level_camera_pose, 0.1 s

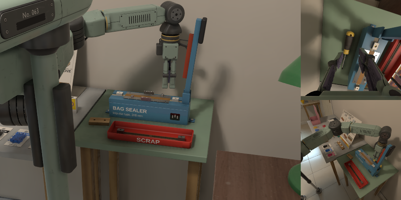R 77 525 1327, 0 100 -1, 5 -1 -100, 45. Base. Camera 642, 1 41 91, 100 -3 0
R519631582500600499505499400045 B500500500

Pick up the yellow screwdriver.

R524636584500600500485500401045
